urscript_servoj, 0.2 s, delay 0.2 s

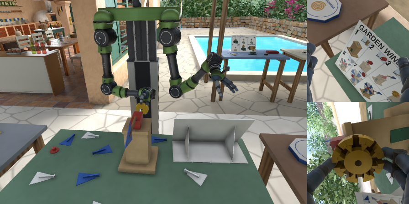R joints -76 -9 104 -115 -81 -87, 392 70 252, 96 -7 -26, -25 8 -96, 70, tips 0 -44 145, 12 44 146, -12 44 146. L joints 65 5 138 57 -101 89, 380 563 360, 54 50 -68, 72 -69 6, 126, tips 0 75 145, 12 -74 147, -12 -74 147. Torso joints 615. Base. Camera 1417 260 797, -89 -11 -44, -11 99 -2
servoj([-1.3234, -0.1631, 1.8160, -2.0002, -1.4166, -1.5265]) # right
rq_move(113) # right
set_thumb([0.000, -0.044, 0.145]) # right
set_index([0.012, 0.044, 0.146]) # right
set_middle([-0.012, 0.044, 0.146]) # right
servoj([1.1393, 0.0843, 2.4119, 0.9899, -1.7642, 1.5452]) # left
rq_move(0) # left
set_thumb([0.000, 0.075, 0.145]) # left
set_index([0.012, -0.074, 0.147]) # left
set_middle([-0.012, -0.074, 0.147]) # left
set_torso([0.615])
set_base([0.000, 0.000, 0.0000])

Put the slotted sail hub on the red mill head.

servoj([-1.2488, -0.0736, 1.6540, -2.2772, -1.3230, -1.3779]) # right
rq_move(143) # right
set_thumb([0.000, -0.019, 0.141]) # right
set_index([0.012, 0.022, 0.144]) # right
set_middle([-0.012, 0.022, 0.144]) # right
set_base([0.000, 0.000, 0.0001])
